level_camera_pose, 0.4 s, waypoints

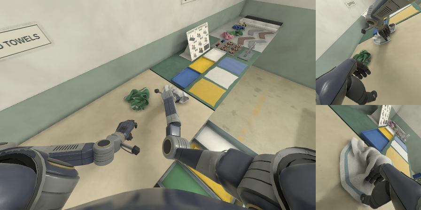R 111 691 514, 0 100 0, 54 0 84, 37, tips 15 21 124, 21 73 125, 4 73 125, -12 73 122, -28 75 109. L -142 583 223, 4 98 18, -22 18 -96, 47, tips 15 -16 124, 21 -78 126, 4 -78 125, -12 -78 121, -28 -80 109. Base. Head 0 54. Camera 1513, 0 81 58, 100 0 0
R528673378500600500554500584037t500500500i500500500m500500500r500500500l500500500 L465646306504598518478518404047t500500500i500500500m500500500r500500500l500500500 B500500500 E500500

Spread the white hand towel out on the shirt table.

L464646306504598518478518404048t500501500l501500500 E501500
